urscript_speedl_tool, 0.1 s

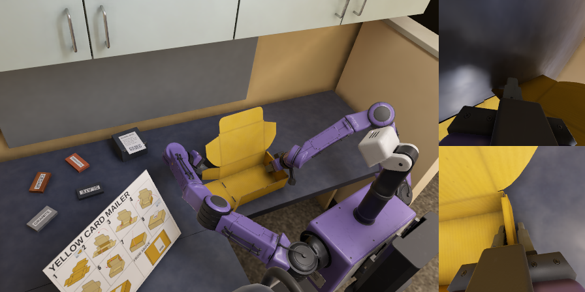R 354 1164 1049, -27 85 45, 86 1 50, 27. L 66 1157 1004, 64 70 30, 57 -70 43, 0. Base. Camera 1188, 7 71 70, 99 -11 0

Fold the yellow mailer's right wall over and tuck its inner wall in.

speedl(in_tool([0.030, 0.002, -0.042, -0.05, -0.21, 0.07]), a=5) # right
rq_move(170) # right
speedl(in_tool([0.000, 0.000, 0.000, 0.00, 0.00, 0.00]), a=5) # left
rq_move(254) # left
set_base([0.000, 0.000, 0.00])
